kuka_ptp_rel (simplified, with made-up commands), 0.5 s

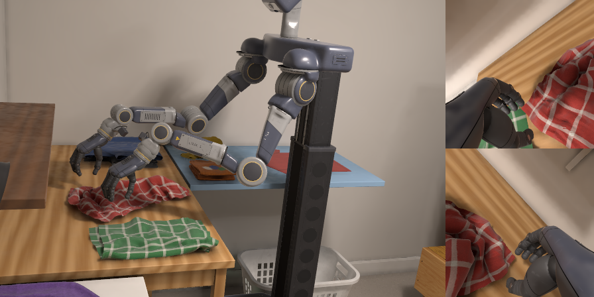R joints 1 49 -22 47 16 -52 0, 700 -93 896, 6 1 -100, 96 26 6, 40, tips 15 19 124, 21 74 126, 4 74 125, -13 75 122, -28 77 109. L joints 18 34 -39 78 1 -69 31, 614 159 904, 6 1 -100, -99 -14 -6, 40, tips 15 -19 124, 21 -75 125, 4 -74 125, -12 -75 121, -27 -77 109. Torso joints 653. Base. Camera 766 1638 1493, -30 -92 -27, -96 28 9

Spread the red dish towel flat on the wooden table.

R: PTP_REL {A1 -4.86, A2 5.34, A3 0.38, A4 -14.59, A5 -0.32, A6 7.02, A7 2.33}
R: GRIP(39.9)
L: PTP_REL {A1 -5.42, A2 5.74, A3 1.14, A4 -15.53, A5 2.21, A6 7.34, A7 2.00}
